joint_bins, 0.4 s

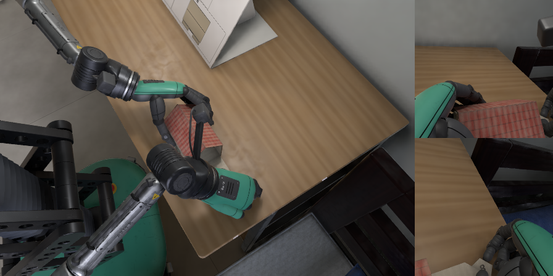R joints 4 13 -24 112 -11 -81 61, 444 -132 -2, 2 19 -98, 86 -50 -8, 4, tips 18 33 106, 18 62 108, 6 43 74, -10 40 66, -21 39 59. L joints 16 44 -62 122 -19 -45 117, 392 -2 45, 24 -69 -68, -96 -25 -9, 71, tips 15 -4 125, 21 -91 125, 4 -90 125, -12 -85 122, -27 -90 109. Torso joints 298. Base. Camera 362 -306 659, 9 41 -91, 96 -28 -3

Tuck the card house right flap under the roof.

123 129 124 133 119 132 133 13 128 128 128 128 128 128 128 128 128 128 128 128 128 128 128 128 128 128 128 128 128 128 149 128 128 128 128 128 128 128 128 128 128 128 128 128 128 128 128 128 128 128
